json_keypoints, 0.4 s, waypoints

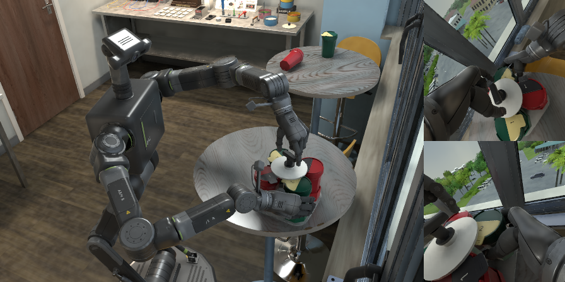R 611 -184 1131, 29 80 -53, 94 -34 0, 83, tips 15 -2 124, 21 95 125, 4 95 126, -12 96 121, -27 94 107. L 576 -120 1241, -1 0 -100, -69 72 0, 50, tips 15 -2 124, 15 -91 126, 6 -43 74, -10 -41 66, -21 -39 59. Base. Camera 591 -1115 2014, -21 78 -59, 98 21 -6
{"right": {"points": [575.9, -280.0, 1194.3, 562.3, -166.8, 1130.9, 658.8, -201.5, 1131.0], "thumb": [15.4, -2.4, 124.3], "index": [21.3, 95.0, 125.5], "middle": [4.2, 95.3, 125.6], "ring": [-12.0, 95.8, 121.3], "little": [-27.1, 94.0, 107.4]}, "left": {"points": [576.4, -120.1, 1360.8, 551.6, -94.8, 1240.9, 600.0, -145.4, 1240.6], "thumb": [15.0, -2.2, 124.3], "index": [15.3, -91.2, 125.6], "middle": [6.3, -43.1, 73.6], "ring": [-9.7, -40.5, 65.8], "little": [-21.4, -39.0, 59.4]}, "base": [0.0, 0.0, 0.000]}

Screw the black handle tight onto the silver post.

{"right": {"points": [572.3, -291.5, 1201.6, 559.1, -178.4, 1138.1, 654.8, -212.9, 1138.3], "thumb": [15.5, -1.9, 124.3], "index": [21.3, 95.6, 125.4], "middle": [4.3, 95.5, 125.7], "ring": [-12.0, 96.1, 121.2], "little": [-27.3, 96.5, 106.6]}, "left": {"points": [575.1, -119.0, 1374.5, 550.4, -93.7, 1254.7, 598.6, -144.2, 1254.4], "thumb": [15.1, -2.3, 124.3], "index": [15.2, -91.1, 125.6], "middle": [6.3, -43.2, 73.8], "ring": [-9.7, -40.4, 65.5], "little": [-21.3, -39.0, 59.8]}}
